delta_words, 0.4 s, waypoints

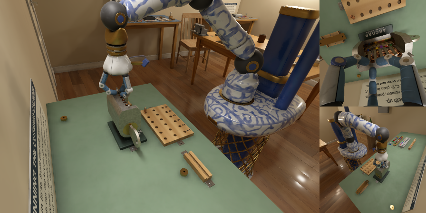R -117 346 552, 1 100 0, -27 0 -96, 18, tips 0 -17 133, 15 9 133, -15 9 132. Base. Camera 514, 4 58 82, 100 -7 0

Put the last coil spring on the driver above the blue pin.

R right 12 up 17 away 7 open 1t500500500i500500500m500500500 B500500500
